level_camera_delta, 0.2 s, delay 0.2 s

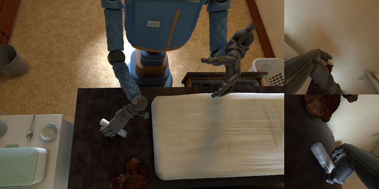R -109 885 154, -53 84 9, -46 -19 -87, 50, tips 17 14 124, 27 80 125, 6 81 125, -16 81 121. L 261 494 257, -94 -1 -34, -33 -10 94, 96, tips 17 13 122, 29 -106 124, 6 -107 125, -18 -107 121. Camera 913, 5 93 35, 100 -6 0

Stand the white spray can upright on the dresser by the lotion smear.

R501500500500500500489t500505500i500494500m500495500r500495500 L500500500500500500500
